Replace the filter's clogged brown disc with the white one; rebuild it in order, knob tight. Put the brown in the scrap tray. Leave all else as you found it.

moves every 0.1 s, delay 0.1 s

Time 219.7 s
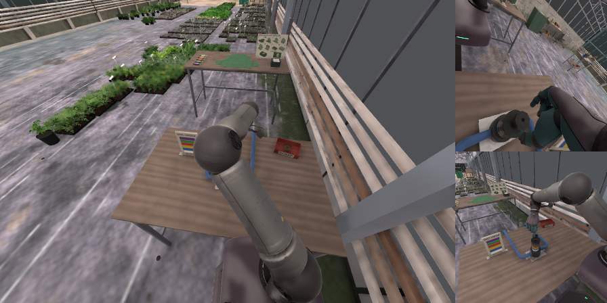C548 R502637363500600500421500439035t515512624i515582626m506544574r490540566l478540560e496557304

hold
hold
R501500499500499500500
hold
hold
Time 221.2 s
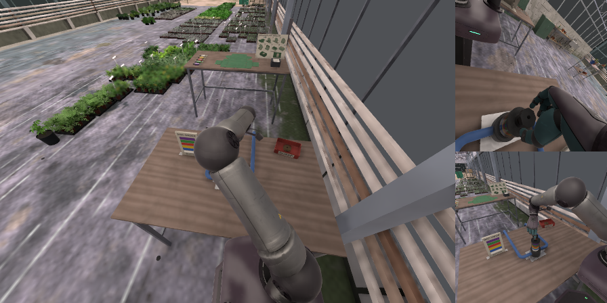C548 R502644363500600499426500433030t515516624i515578626m506544574r490540566l479539560e495560308

Rt500507500i500494500
Rt500513500i500488500
Ri500488500
Rt500511500i500489500
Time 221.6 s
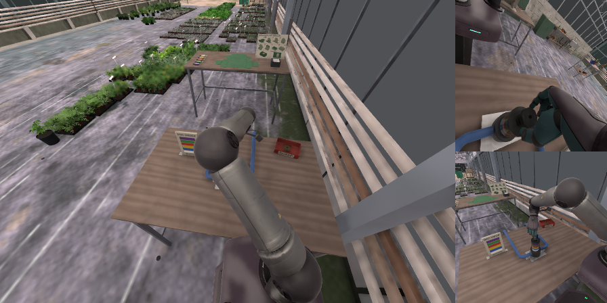C548 R502645363500600500426500433023t515520625i515574626m506544574r490540566l479539560e495561308

Rt501510497i502488497m500500499r500500499l500500499
Rt502523493i504476492m500500497r500500497l500500498
Rt503533487i505466486l501500497
Rm500500497r500500497
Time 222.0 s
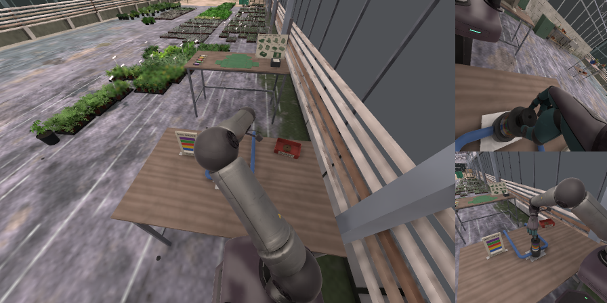C548 R502645363500600500426500433019t515523624i516571626m506544572r490540564l479539558e495561308

Rt503534487i503466486m500500497r500500497l501501497
Rm500500497r500500497
Rm500500497r500500497l500500498
Rt504534488m500500497r500500497l500500498
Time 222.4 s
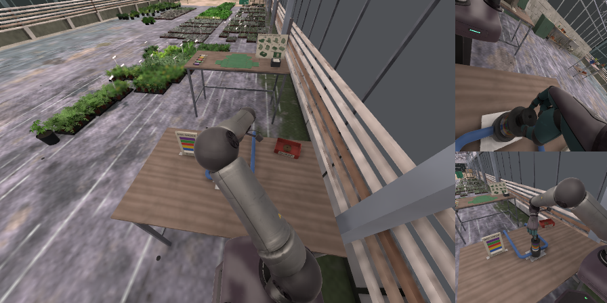C548 R503645363500600500426500433018t515523624i515570625m506544568r490540561l479540555e495561308

hold
Rm500500497r500501498l500501498
hold
R501499499501508500500
R501499499501522500500m500501498r499501499l500501499
R501499499501535500500
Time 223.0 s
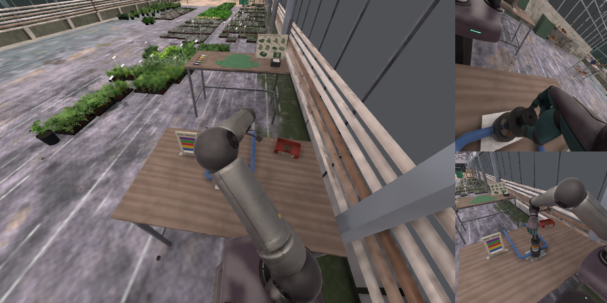C548 R502645363500600500425500434019t515523624i515570625m506544564r491540558l479540552e495561308

R501499500500544500500
R500499501500547501500t510534488r500501499l500501499
R500499501501549501500
R500498502501542500500t519534488r500501499e495488476
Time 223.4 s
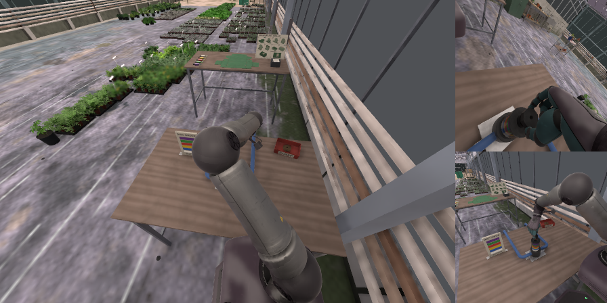C548 R502645363501600499405500468018t505524623i518569625m506545563r490541557l478541552e495557303

R501498503501528500500t523535488i502469487r500502499
Rt528535488i501470488
R502498504501508500500t530536487
hold
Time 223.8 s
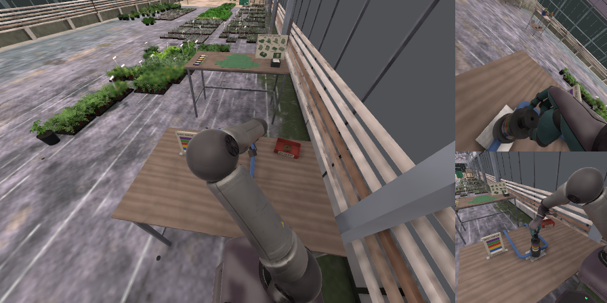C548 R502645362500600499400500501016t499524622i519567625m506545563r490543556l478542551e494554298

R502498503
Rt519528492i499474490
R502498503501502500500t509509500i499491498
Rt500498500i499501500
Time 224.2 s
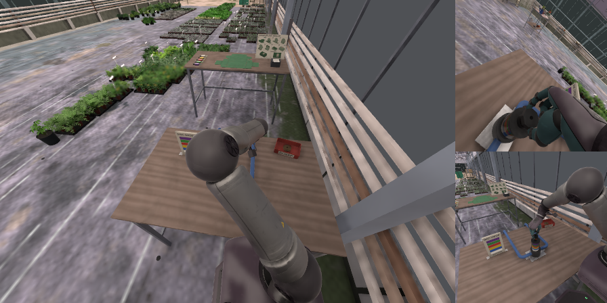C548 R502645363500600499400500502016t500525622i523567625m506545563r490543556l478542551e494554298

Rt499496500i498503500
R502499502501503500500t501493500i499505500m500500501
R502498501t508485501i498514500m500499505r500499502l500499501
R502496500t511492502i495511500m500500506r500498506l501498505
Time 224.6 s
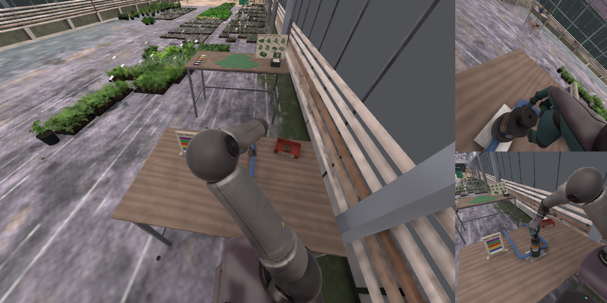C548 R502645363500600499400500504024t500520623i522573626m506545563r490543556l478542551e494554298

R501491498t511486501i494521499m500500506r500498504l500498504
R501485497t507487500i495515499m500500506r500498506l501498506
R501474496t504489500i497509499m500499505r500499505
R502463495r500499505l501500504
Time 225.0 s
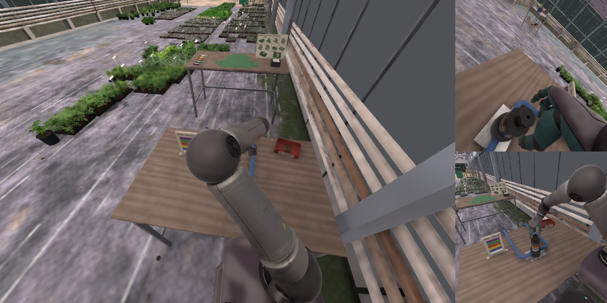C548 R502642363500600500400500505051t513503624i516594625m506544571r490541562l478539557e494552296

R504453491t501498500m500500502r500500502l500500502
R506447487t501500500r500500501
R506448484t501500500e513479470
R506452484
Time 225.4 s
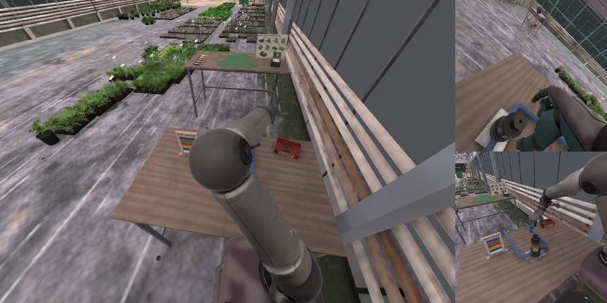C548 R503630361500600500400500505054t514500624i515594625m506544574r490540565l479539559e498546289

R506462486
R505472490
R504483493
hold
